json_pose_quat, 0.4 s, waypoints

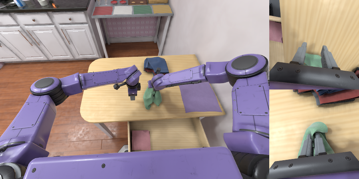R 569 -162 843, 48 -1 -88, -1 -100 0, 11. L 465 -9 897, 0 0 -100, 100 0 0, 43. Base. Head -3 58. Camera 119 -4 1520, 53 -3 -85, -5 -100 0
{"right": {"position": [0.569, -0.162, 0.843], "rotation": [0.004, 0.969, -0.006, 0.249], "gripper": 0.011}, "left": {"position": [0.465, -0.009, 0.897], "rotation": [0.001, -0.707, -0.707, -0.002], "gripper": 0.043}, "base": [0.000, 0.000, 0.000], "head": [-0.054, 1.012]}

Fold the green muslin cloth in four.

{"right": {"position": [0.573, -0.162, 0.838], "rotation": [0.003, 0.966, -0.007, 0.258], "gripper": 0.050}, "left": {"position": [0.465, -0.009, 0.898]}, "head": [-0.048, 1.004]}
